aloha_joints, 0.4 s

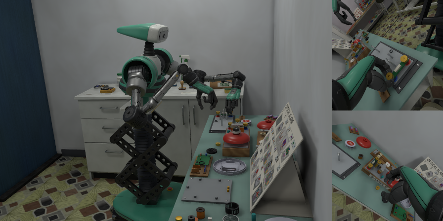R joints 14 52 22 128 59 -98 15, 430 -356 192, 0 0 -100, 100 8 0, 29, tips 15 25 124, 24 69 125, 7 70 126, -10 40 66, -22 39 59. L joints 65 25 -53 73 91 -88 -72, 521 58 48, 0 -1 -100, 35 94 0, 19, tips 17 -29 124, 24 -64 125, 6 -63 125, -9 -40 62, -21 -39 56. Torso joints 239. Base. Camera 647 -1959 648, -25 93 -28, 97 24 -7
[1.140, 0.431, -0.932, 1.269, 1.590, -1.544, -1.263, 0.20, 0.017, -0.029, 0.124, 0.024, -0.064, 0.125, 0.006, -0.063, 0.125, -0.009, -0.040, 0.062, -0.021, -0.039, 0.056, 0.239, 0.904, 0.386, 2.240, 1.027, -1.711, 0.255, 0.31, 0.015, 0.025, 0.124, 0.024, 0.069, 0.125, 0.007, 0.070, 0.126, -0.010, 0.040, 0.066, -0.022, 0.039, 0.059, 0.239, 0.000, 0.000, 0.000]

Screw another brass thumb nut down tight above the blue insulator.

[0.969, 0.636, -0.902, 1.724, 1.174, -1.180, -0.262, 0.21, 0.015, -0.029, 0.124, 0.024, -0.062, 0.125, 0.006, -0.060, 0.125, -0.010, -0.040, 0.066, -0.021, -0.039, 0.060, 0.238, 0.903, 0.387, 2.238, 1.027, -1.710, 0.254, 0.31, 0.014, 0.024, 0.125, 0.024, 0.068, 0.125, 0.007, 0.070, 0.125, -0.010, 0.040, 0.066, -0.021, 0.039, 0.059, 0.239, 0.000, 0.000, 0.000]
